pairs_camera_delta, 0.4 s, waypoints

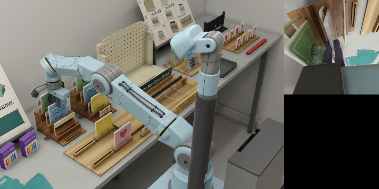R -378 37 1773, -1 84 55, 78 35 -52, 6. Base. Camera 2017, 1 -83 -55

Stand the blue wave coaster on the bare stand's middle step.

position x=+0 y=+2 z=+1 rotation rx=-0.4 ry=+0.1 rz=-0.1 grip=+10 | base forward=+0 left=+0 turn_left=+0.0
